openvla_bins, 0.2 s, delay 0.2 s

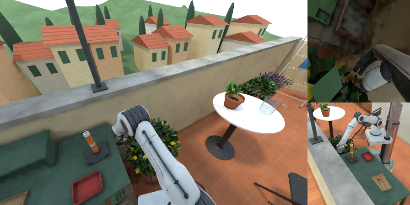R -252 356 1044, 41 42 81, -89 37 26, 16, tips 21 48 176, 33 85 178, 9 85 178, -14 57 93, -30 56 84. Base. Camera 1486, 0 -78 -62

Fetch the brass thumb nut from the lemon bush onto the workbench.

129 128 129 130 132 126 30 128 128 128 128 128 128 128 128 128 128 128 128 128 128 128 128 128 128
